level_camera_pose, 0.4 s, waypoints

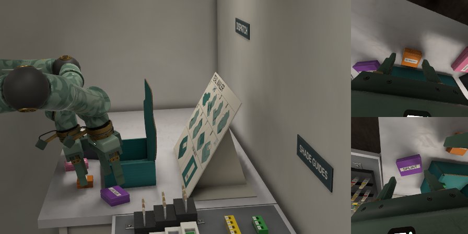R -185 536 1343, 18 98 11, -51 0 86, 74. L -287 579 1451, 20 98 4, -15 -1 99, 70. Base. Camera 610, -1 27 96, 100 3 0
R454634586518598511449500586074 L428645613520598504485499599070 B500500500

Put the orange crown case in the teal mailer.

L428647613521598504484500599070
